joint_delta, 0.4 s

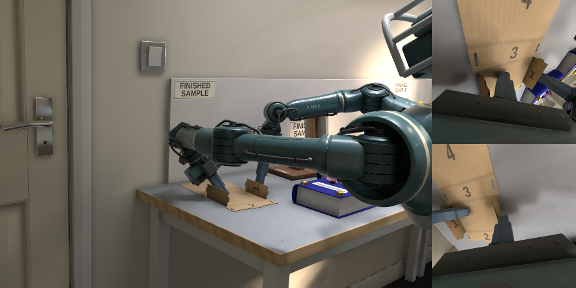R joints 104 8 -110 70 -64 69 -118, 528 30 44, 2 21 -98, -10 -97 -21, 0. L joints 87 23 -95 42 130 -92 1, 565 139 16, -31 -53 -79, -18 -78 60, 0. Torso joints 251. Base. Camera -401 1024 404, 74 -65 -19, -65 -76 5

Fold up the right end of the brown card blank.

R447543535534511367470501 L495494492496491501505501 T499 B500500500
